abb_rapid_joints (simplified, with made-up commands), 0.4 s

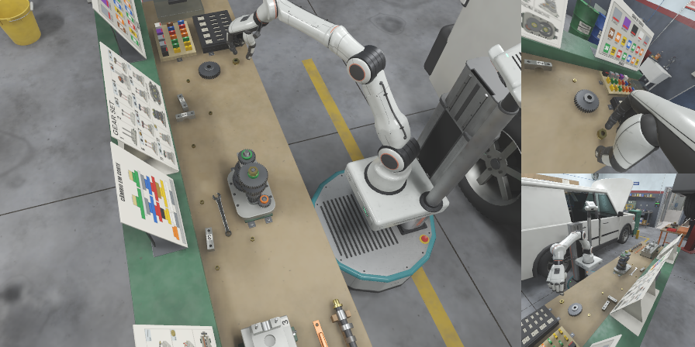R joints 61 33 60 -3 60 -38, 487 -633 903, 0 0 -100, 73 -69 0, 23, tips 21 35 177, 22 98 178, 9 62 105, -14 57 94, -31 55 84. Torso joints 286. Base. Camera 790 641 2060, -15 -50 -85, -96 28 1
MoveAbsJ [60.5,33.2,60.4,-2.9,60.0,-38.1], v10, fine, tool0;
g_MoveTo 23.4;
Set_thumb [21.0,35.0,177.0];
Set_index [21.7,97.7,178.1];
Set_middle [9.1,61.7,105.0];
Set_ring [-14.0,56.8,93.9];
Set_little [-30.5,55.2,84.5];
Set_torso [286.1];
Set_base [0.0,0.0,0.0];

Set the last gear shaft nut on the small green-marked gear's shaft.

MoveAbsJ [60.6,35.5,57.7,-3.1,60.4,-38.2], v40, fine, tool0;
g_MoveTo 17.4;
Set_thumb [22.0,41.7,175.5];
Set_index [22.2,93.2,176.6];
Set_middle [8.8,62.2,104.9];
Set_ring [-14.0,56.9,93.5];
Set_little [-30.0,55.3,84.3];
Set_base [-0.1,-0.1,0.0];
